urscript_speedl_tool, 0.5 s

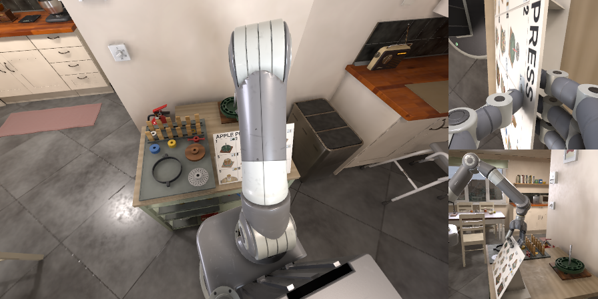R 155 662 572, 4 98 -20, -18 21 96, 0, tips 0 -12 175, 30 11 178, 0 11 178, -30 11 178. Base. Camera 907, 0 81 58, 100 0 0

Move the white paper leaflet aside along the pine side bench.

speedl(in_tool([0.000, 0.000, 0.000, 0.00, 0.00, 0.00]), a=5)
rq_move(222)
set_thumb([0.000, -0.022, 0.002])
set_index([0.000, 0.024, 0.001])
set_middle([0.000, 0.024, 0.001])
set_ring([0.000, 0.024, 0.001])
set_base([0.000, 0.000, 0.000])
